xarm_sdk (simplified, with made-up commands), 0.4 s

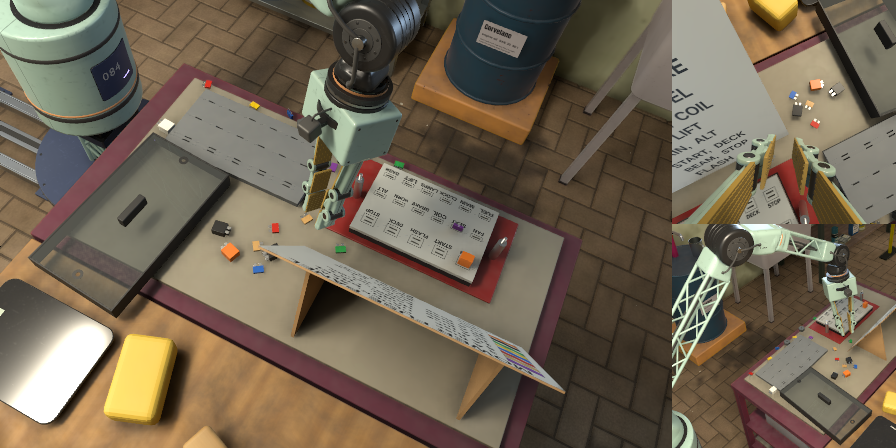R 840 -265 993, -5 -23 -97, -83 55 -9, 29. Base. Camera 1022 -716 1800, -16 47 -87, 89 44 8
arm.set_servo_cartesian([840.2, -265.1, 993.2, -174.9, -12.7, -124.3])
arm.set_gripper_position(141)
base.move(0.0, 0.0, 0.0)

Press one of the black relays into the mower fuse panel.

arm.set_servo_cartesian([729.6, -308.1, 987.4, -177.4, 6.4, -150.6])
base.move(0.1, 0.0, 0.0)
